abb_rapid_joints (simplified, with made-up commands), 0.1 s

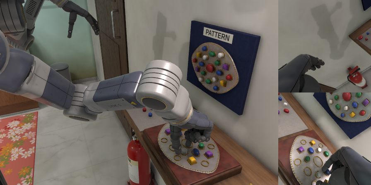R joints -31 46 73 109 -12 -105 -69, 466 -276 58, -2 -1 -100, 94 34 -2, 13, tips 15 25 125, 15 64 126, 6 43 74, -10 41 66, -22 39 59. L joints -89 -66 137 129 80 -107 21, 333 341 232, 0 0 -100, -100 0 0, 96, tips 15 12 123, 21 -106 124, 4 -106 125, -13 -107 122, -28 -104 102. Torso joints 569. Base. Camera 228 -611 424, 31 83 -47, 93 -37 -4
T_ROB_R: MoveAbsJ [-31.4,45.8,73.4,109.1,-12.3,-105.2,-68.6], v10, fine, tool0;
T_ROB_R: g_MoveTo 13.2;
T_ROB_R: Set_thumb [15.0,25.3,124.7];
T_ROB_R: Set_index [15.1,63.9,125.9];
T_ROB_R: Set_middle [6.5,43.2,74.3];
T_ROB_R: Set_ring [-9.6,40.5,66.0];
T_ROB_R: Set_little [-21.9,39.2,59.0];
T_ROB_L: MoveAbsJ [-88.8,-66.0,136.8,129.3,80.0,-106.9,20.7], v10, fine, tool0;
T_ROB_L: g_MoveTo 96.0;
T_ROB_L: Set_thumb [15.0,12.0,123.1];
T_ROB_L: Set_index [21.1,-105.7,124.2];
T_ROB_L: Set_middle [4.0,-106.2,125.3];
T_ROB_L: Set_ring [-12.5,-106.9,121.5];
T_ROB_L: Set_little [-28.1,-104.4,102.2];
Set_torso [569.2];
Set_base [0.0,0.0,0.0];

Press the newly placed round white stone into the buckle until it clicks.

T_ROB_R: MoveAbsJ [-30.0,46.2,71.0,109.2,-15.4,-107.8,-68.2], v100, fine, tool0;
T_ROB_R: g_MoveTo 9.2;
T_ROB_R: Set_thumb [15.0,29.3,124.7];
T_ROB_R: Set_index [14.9,63.7,125.8];
T_ROB_R: Set_middle [6.4,43.2,74.5];
T_ROB_R: Set_ring [-9.7,40.4,65.6];
T_ROB_R: Set_little [-20.9,39.4,60.0];
Set_base [0.1,0.0,0.0];
